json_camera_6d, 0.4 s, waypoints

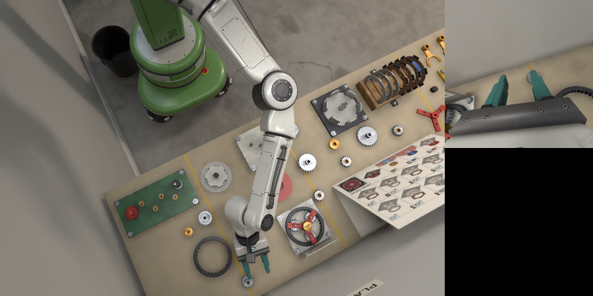R 107 375 937, 24 89 38, -95 29 -7, 48. Camera 1073, 1 -22 -98
{"arm": {"position": [0.107, 0.375, 0.937], "rotation": [0.169, 0.342, -0.924, -0.955, 0.290, -0.067], "gripper": 0.048}}

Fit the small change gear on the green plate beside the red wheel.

{"arm": {"position": [0.077, 0.400, 0.933], "rotation": [0.145, 0.343, -0.928, -0.967, 0.246, -0.061], "gripper": 0.048}}
